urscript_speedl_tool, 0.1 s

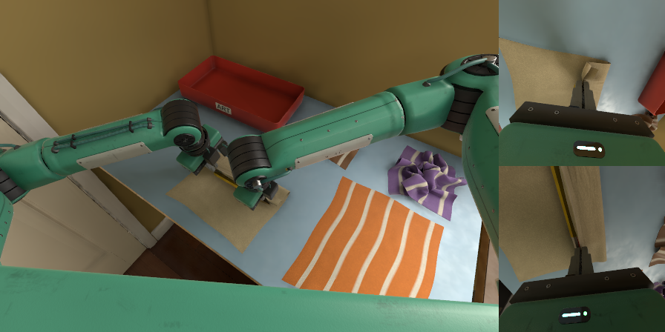R 32 538 300, 15 96 22, 56 -27 79, 2. L -102 536 388, 15 97 21, 56 -26 79, 2. Base. Head 4 54. Camera 572, 0 81 58, 100 0 0

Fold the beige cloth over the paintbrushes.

speedl(in_tool([0.000, 0.000, 0.000, 0.00, 0.00, 0.00]), a=5) # right
rq_move(248) # right
speedl(in_tool([0.000, 0.000, 0.000, 0.00, 0.00, 0.00]), a=5) # left
rq_move(248) # left
set_base([0.000, 0.000, 0.00])
set_head([0.00, 0.00])
